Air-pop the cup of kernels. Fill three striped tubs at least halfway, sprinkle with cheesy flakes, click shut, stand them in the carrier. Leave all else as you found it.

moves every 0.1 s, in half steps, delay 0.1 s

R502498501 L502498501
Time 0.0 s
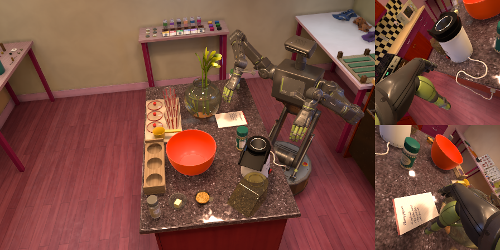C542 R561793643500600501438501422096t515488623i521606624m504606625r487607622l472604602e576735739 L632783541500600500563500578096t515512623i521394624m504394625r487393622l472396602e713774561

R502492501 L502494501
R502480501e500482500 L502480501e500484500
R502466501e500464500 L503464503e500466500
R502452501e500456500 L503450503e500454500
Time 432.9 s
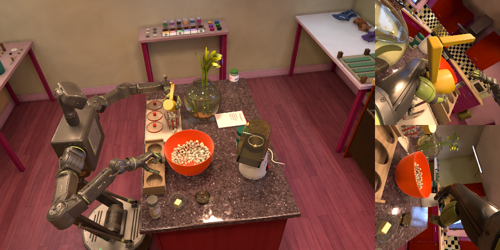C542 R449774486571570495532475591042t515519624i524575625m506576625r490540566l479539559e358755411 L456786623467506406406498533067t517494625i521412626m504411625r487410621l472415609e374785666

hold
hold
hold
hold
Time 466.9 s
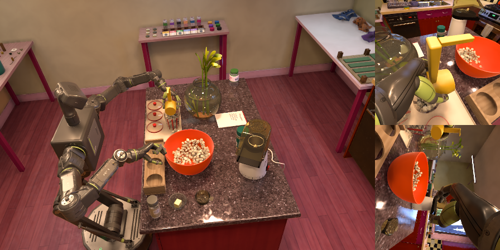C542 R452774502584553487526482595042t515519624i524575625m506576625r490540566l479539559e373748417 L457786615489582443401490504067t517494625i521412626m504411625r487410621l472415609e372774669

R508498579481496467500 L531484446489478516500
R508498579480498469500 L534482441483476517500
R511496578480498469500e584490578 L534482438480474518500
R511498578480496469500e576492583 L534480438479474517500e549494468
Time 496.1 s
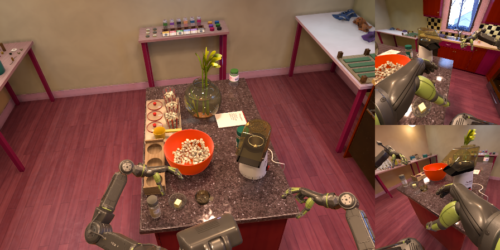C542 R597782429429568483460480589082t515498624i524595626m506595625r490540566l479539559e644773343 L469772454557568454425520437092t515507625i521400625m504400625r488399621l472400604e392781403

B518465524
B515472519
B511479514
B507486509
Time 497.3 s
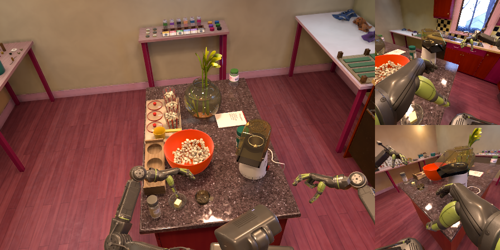C542 R615782444432569473447480583082t515498624i524595626m506595625r490540566l479539559e674773366 L484772450563568462434520427092t515507625i521400625m504400625r488399621l472400604e416781390

B498449534
B498446536
B498442539
B498439541
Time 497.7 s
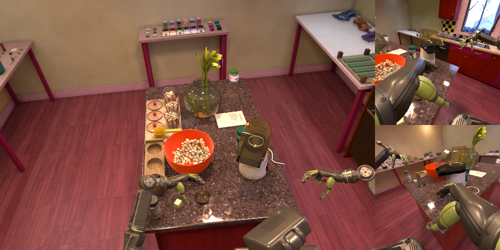C542 R626782449435569467439480577082t515498624i524595626m506595625r490540566l479539559e693773377 L495772442566568469442520421092t515507625i521400625m504400625r488399621l472400604e434781374

B498437542
B498437542
B498437542
B498437542
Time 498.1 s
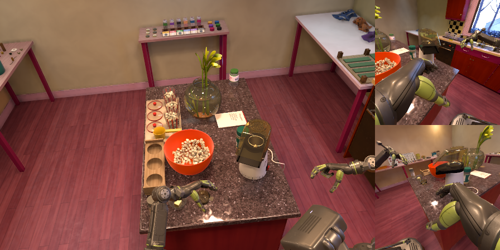C542 R640782456440568459430480569082t515498624i524595626m506595625r490540566l479539559e715773394 L511772433570568477452520414092t515507625i521400625m504400625r488399621l472400604e458781358

B498440540
B498443538
B498447535
B498451533
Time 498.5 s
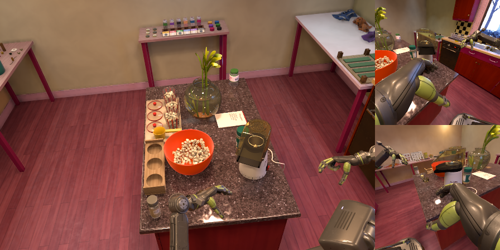C542 R652782465445568452422480560082t515498624i524595626m506595625r490540566l479539559e734773412 L527772426572568486463520409092t515507625i521400625m504400625r488399621l472400604e483781345

B498457529
B498463525
B498470520
B498477515
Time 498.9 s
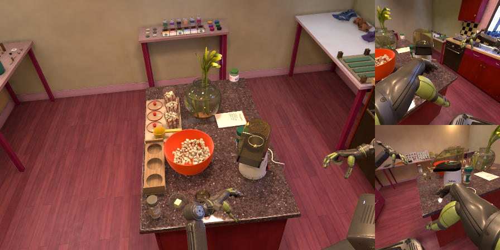C542 R660782472450568447417480553082t515498624i524595626m506595625r490540566l479539559e746773427 L539772422573568492472520406092t515507625i521400625m504400625r488399621l472400604e503781338

B499485510
B500492505
B500496504
B501493507
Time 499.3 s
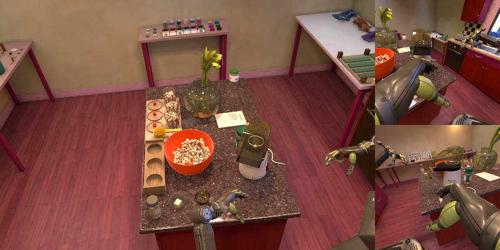C542 R663782475452568445416480550082t515498624i524595626m506595625r490540566l479539559e750773433 L544772421573568495475520405092t515507625i521400625m504400625r488399621l472400604e510781335

B502485513
B504476519
B505469525
B506463531
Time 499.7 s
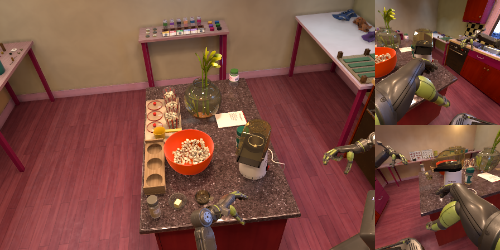C542 R662782478454569444414480546082t515498624i524595626m506595625r490540566l479539559e753773439 L544773419574568498479520404092t515507625i521400625m504400625r488399621l472400604e516781333

B507457537
B508451541
B509447545
B511443548
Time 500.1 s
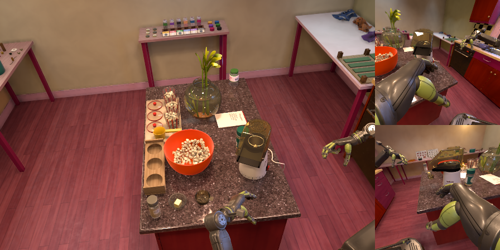C542 R665782490460569439409480537082t515498624i524595626m506595625r490540566l479539559e758773461 L555772419573568505489520403092t515507625i521400625m504400625r488399621l472400604e535781330

B512441550
B512439552
B511437554
B511437554
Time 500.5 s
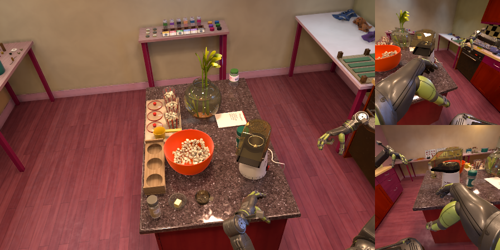C542 R665782507470568434405480523082t515498624i524595626m506595625r490540566l479539559e762773492 L567772420571568517504520402092t515507625i521400625m504400625r488399621l472400604e561781329

B512438553
B512440551
B510442549
B509445546
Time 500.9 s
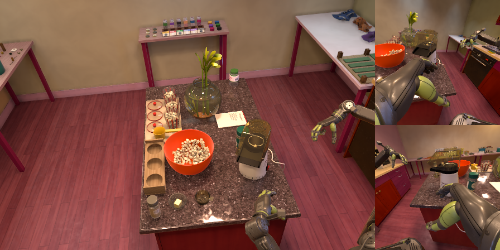C542 R663782524481568430402480507082t515498624i524595626m506595625r490540566l479539559e761773526 L580772423568568528519520404092t515507625i521400625m504400625r488399621l472400604e589781332

B509450542
B508455538
B507461534
B506467528
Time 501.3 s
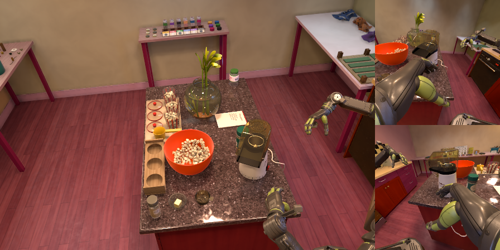C542 R660782539490568428402480494082t515498624i524595626m506595625r490540566l479539559e756773552 L591772427563568536532520407092t515507625i521400625m504400625r488399621l472400604e611781337

B504474521
B503482515
B501490510
B501495505
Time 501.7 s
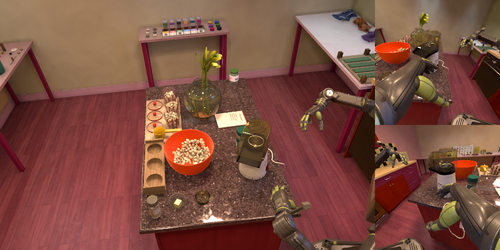C542 R656782546495568427403480487082t515498624i524595626m506595625r490540566l479539559e752773566 L595772430561568541538520410092t515507625i521400625m504400625r488399621l472400604e622781342

B506492506
B514482513
B523471522
B530461528
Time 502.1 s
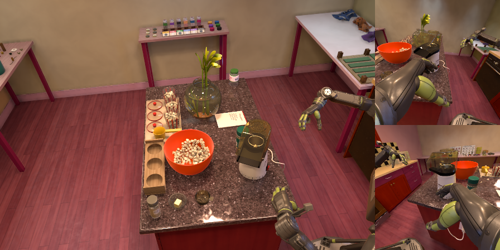C542 R654781547497569428403480485082t515498624i524595626m506595625r490540566l479539559e748773572 L595772429560568543540521411092t515507625i521400625m504400625r488399621l472400604e624781345

B535455532
B537453535
B537454535
B534457533
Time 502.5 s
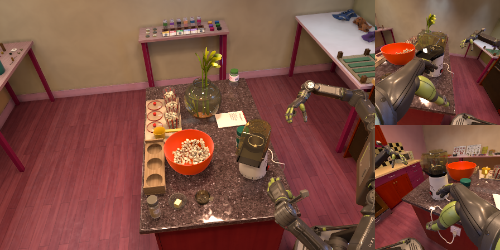C542 R639782567504568427405480476082t515498624i524595626m506595625r490540566l479539559e732773597 L593772444555568547549520415092t515507625i521400625m504400625r488399621l472400604e629781360

B530463528
B523471522
B515481514
hold
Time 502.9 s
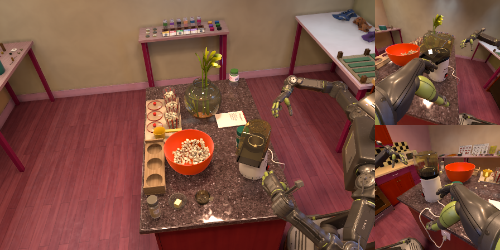C542 R624782580511568428407480468082t515498624i524595626m506595625r490540566l479539559e714773619 L588772454551568552556520419092t515507625i521400625m504400625r488399621l472400604e633781373

hold
hold
hold
hold
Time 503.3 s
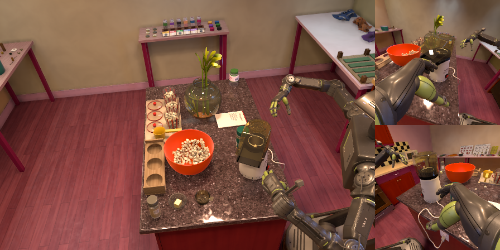C542 R624781580511569428408480467082t515498624i524595626m506595625r490540566l479539559e712773621 L589772453551568553557520420092t515507625i521400625m504400625r488399621l472400604e634781374

hold
hold
hold
hold
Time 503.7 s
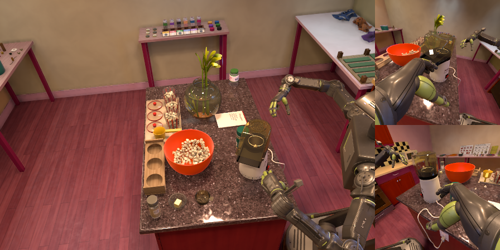C542 R623782581511568428408480467082t515498624i524595626m506595625r490540566l479539559e712773621 L588772455551568553557520420092t515507625i521400625m504400625r488399621l472400604e633781375

hold
E498499
E482497
E453492
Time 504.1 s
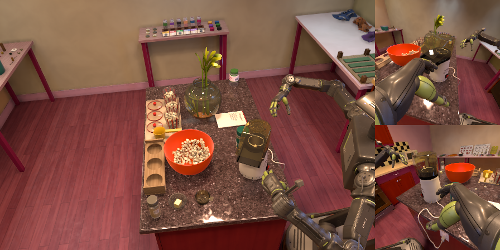C542 R623782580511569428408480467082t515498624i524595626m506595625r490540566l479539559e712773621 L588772454551568553557520420092t515507625i521400625m504400625r488399621l472400604e633781374

E424487
E408484
E414485
E440489
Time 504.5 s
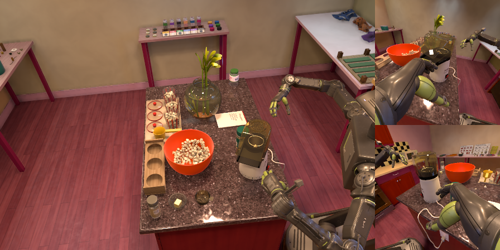C542 R623782581511568428408480467082t515498624i524595626m506595625r490540566l479539559e712773621 L588772454551568553557520420092t515507625i521400625m504400625r488399621l472400604e633781374

hold
hold
hold
hold
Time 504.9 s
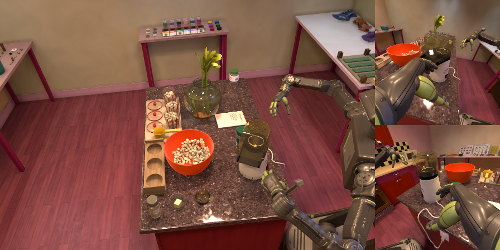C542 R623782581511568428408480467082t515498624i524595626m506595625r490540566l479539559e712773621 L588772454551568553557520420092t515507625i521400625m504400625r488399621l472400604e633781374

hold
hold
R491498496504500501500
R478496492510502500500
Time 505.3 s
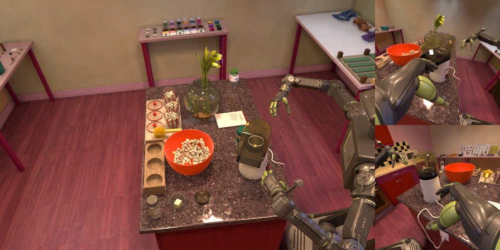C542 R623782581511568428408480467082t515498624i524595626m506595625r490540566l479539559e712773621 L588772454551568553557520420092t515507625i521400625m504400625r488399621l472400604e633781374

R459494487518504501500
R442494480527506501500
R431494476531506503500
R429492476533506504500
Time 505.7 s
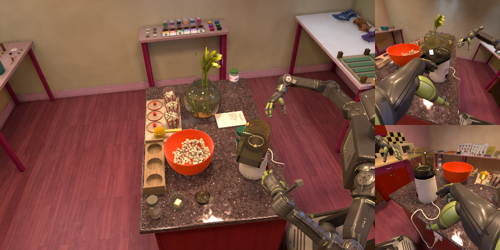C542 R614782578509577437407484467082t515498624i524595626m506595625r490540566l479539559e703773621 L588772454551568553557520420092t515507625i521400625m504400625r488399621l472400604e633781374

R429492476535506504500
R429492476535508504500
R428494474533508502500
R428496474533506502500e421466470
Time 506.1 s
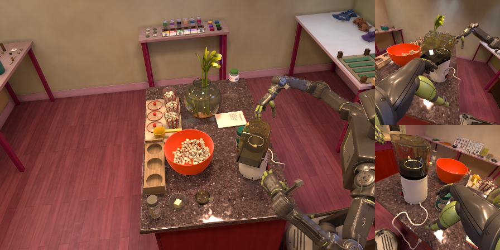C542 R598781574505591458406490468082t515498624i524595626m506595625r490540566l479539559e685770617 L588772454551568553557520420092t515507625i521400625m504400625r488399621l472400604e633781374

R427496477535506504500
R429494476535506504500
R433494476531506504500
R437496479529506503500
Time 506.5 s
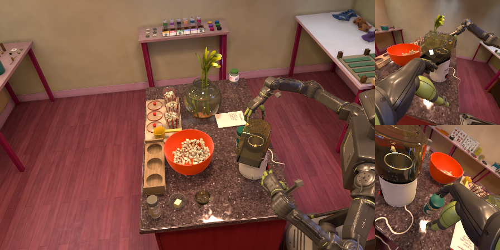C542 R581781570502598482404497471082t515498624i524595626m506595625r490540566l479539559e669763609 L588772454551568553557520420092t515507625i521400625m504400625r488399621l472400604e633781374

R455498486523504502500
R474498491515504503500
R489498498507502503500
hold
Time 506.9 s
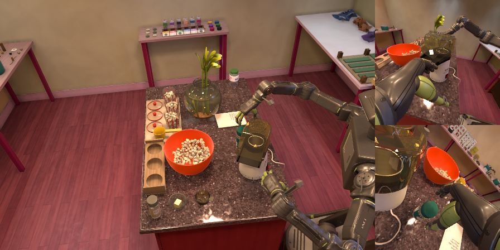C542 R570781567500600499403500474082t515498624i524595626m506595625r490540566l479539559e659759602 L588772454551568553557520420092t515507625i521400625m504400625r488399621l472400604e633781374

hold
hold
hold
hold
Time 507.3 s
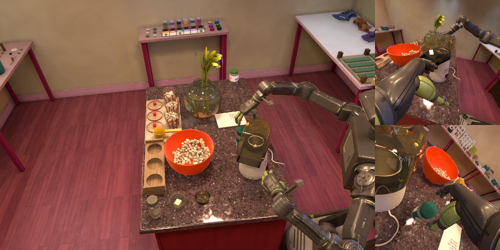C542 R569781567500600500403500474082t515498624i524595626m506595625r490540566l479539559e658759601 L588772454551568553557520420092t515507625i521400625m504400625r488399621l472400604e633781374

hold
R503498504
hold
hold
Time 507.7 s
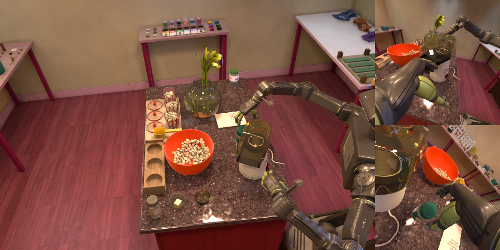C542 R569781567500600500403500474082t515498624i524595626m506595625r490540566l479539559e658759601 L588772454551568553557520420092t515507625i521400625m504400625r488399621l472400604e633781374

R504498501
hold
R500506502
R497516505
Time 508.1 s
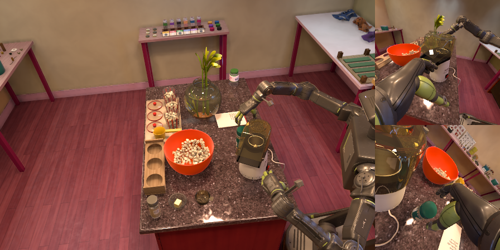C542 R569781567500600500403500474082t515498624i524595626m506595625r490540566l479539559e658759601 L588772454551568553557520420092t515507625i521400625m504400625r488399621l472400604e633781374

R491530508
R487540508
R487546508
R489546508
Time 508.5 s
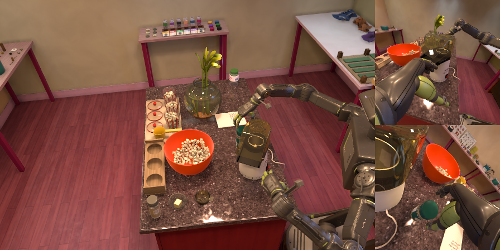C542 R567787568500600500403500474082t515498624i524595626m506595625r490540566l479539559e658762601 L588772454551568553557520420092t515507625i521400625m504400625r488399621l472400604e633781374

R493542507
R499536504
R502530502
R504522501e505504503
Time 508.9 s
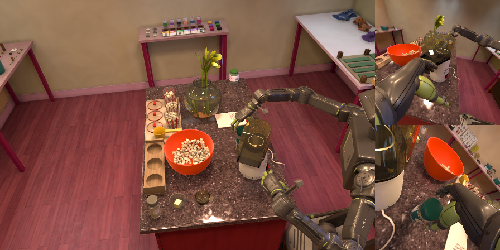C542 R565797569500600500403500474082t515498624i524595626m506595625r490540566l479539559e657767601 L588772454551568553557520420092t515507625i521400625m504400625r488399621l472400604e633781374

R504514501502500500500
R502504502
hold
hold
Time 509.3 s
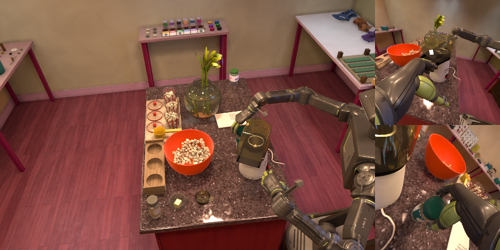C542 R565800569500600501403500474082t515498624i524595626m506595625r490540566l479539559e658767601 L588772454551568553557520420092t515507625i521400625m504400625r488399621l472400604e633781374

hold
hold
hold
R504496501
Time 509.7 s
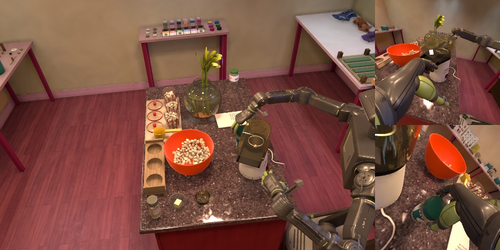C542 R565800569500600501403500474082t515498624i524595626m506595625r490540566l479539559e658767601 L588772454551568553557520420092t515507625i521400625m504400625r488399621l472400604e633781374

hold
hold
hold
Rt500512500i500489500m500488500
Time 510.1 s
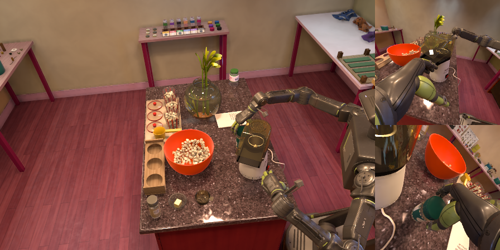C542 R565800569500600501403500474082t515498624i524595626m506595625r490540566l479539559e658767601 L588772454551568553557520420092t515507625i521400625m504400625r488399621l472400604e633781374

hold
Rt500511500i500490500m500488500
Rt500509500i500491500
Rt500498500i500496500m501500500
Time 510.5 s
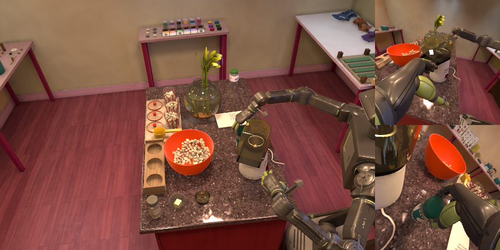C542 R565800569500600501403500474061t515508624i524585626m506584626r490540566l479539559e658767601 L588772454551568553557520420092t515507625i521400625m504400625r488399621l472400604e633781374

Rt500506500i499498500m500496499
Rt501524497i499491499m500488497r500500497l500500498
Rt503541491i498483497m499481495
Rt504545488i498479496m499478494r500500497l501500497
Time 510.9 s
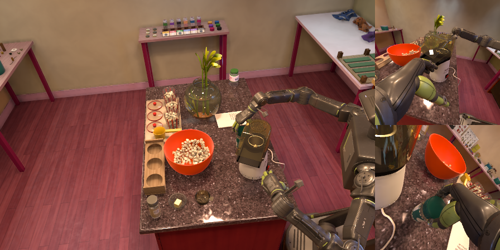C542 R565800569500600501403500474059t515509625i524583626m506583625r490540566l479539559e658767601 L588772454551568553557520420092t515507625i521400625m504400625r488399621l472400604e633781374

Rt504545487i498477496m499476494r500500497
Ri498476496l501501497
Rr500500497
Rt504543488i498477496m500477494r500500497l500500498
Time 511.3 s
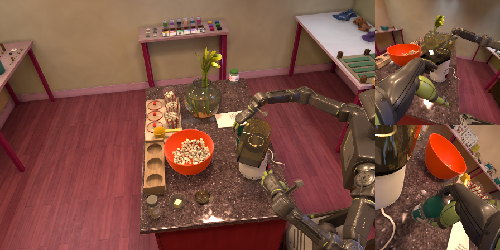C542 R565800569500600501403500474056t515511625i524583625m505582625r490540562l479539556e658767601 L588772454551568553557520420092t515507625i521400625m504400625r488399621l472400604e633781374

R502494502t503537491i499480497m501480495l500500498
R502488502t502533493i499483498m501482496r500501497l500500498
R502474502498500500500t501529494i499485498m500484496l500501498
R504458501t501526495i498487498m500486497
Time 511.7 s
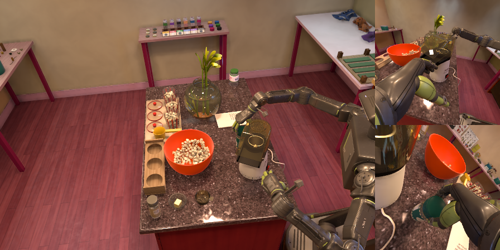C542 R565799569500600501403500474057t515511625i524582625m506582625r490540559l479540553e658767601 L588772454551568553557520420092t515507625i521400625m504400625r488399621l472400604e633781374

R508438499t501525496i498487499r500501499l500501499
R511422496t502528495i499486499m500485497l500501499
R517410493t502534493i499483498m500482496r500501499
R521402490t503538491i498481497m500480495r499501499
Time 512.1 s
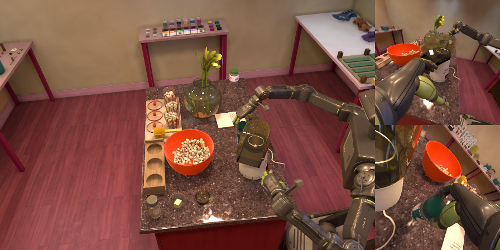C542 R566787569500600500403500474057t515510624i524582625m506582625r490541557l478541551e657762600 L588772454551568553557520420092t515507625i521400625m504400625r488399621l472400604e633781374

R524398487t503540490i498480497m500479495r499501499
R524400487r500501499e497446486
R532410484e504450491
R545426478t503538491i498481497m499480495
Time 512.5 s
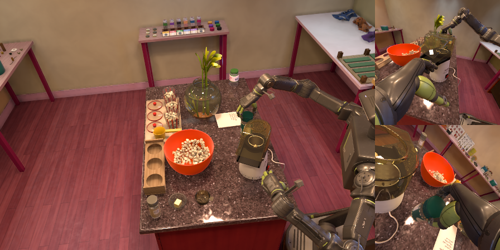C542 R570767566500600500403500474057t515511624i524582625m506582625r490542556l478541551e657751598 L588772454551568553557520420092t515507625i521400625m504400625r488399621l472400604e633781374

R561450467498500500500t503537491i498482497m499481495
R576470458t503535493i498483498m499482496
R585482452t503533493i498484498m500483496
R588486449t502532494e530490521
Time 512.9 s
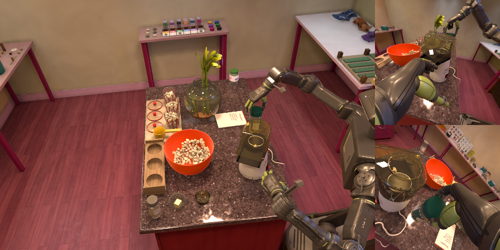C542 R582755559500600500403500474057t515511624i524582625m506582625r490543556l478541551e661746601 L588772454551568553557520420092t515507625i521400625m504400625r488399621l472400604e633781374

R586488450t502531494m500484496
R583488452i499485498
R570490461
R550492473
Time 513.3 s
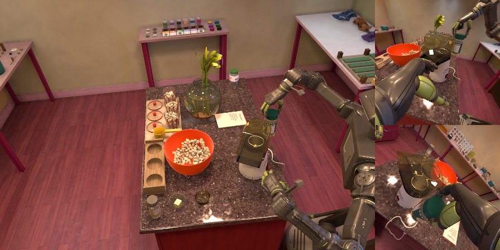C542 R601753548500600500403500474057t515510624i524582625m506582625r490543556l478541551e667744605 L588772454551568553557520420092t515507625i521400625m504400625r488399621l472400604e633781374

R528494485t502532493i498484498m500483496
R511498496
hold
Rt502534493i499483498m500482496
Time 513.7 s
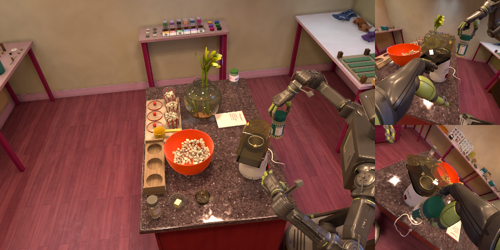C542 R608753544500600500403500474057t515510624i524582625m506582625r490543556l478541551e668743605 L588772454551568553557520420092t515507625i521400625m504400625r488399621l472400604e633781374

hold
hold
hold
B499501499
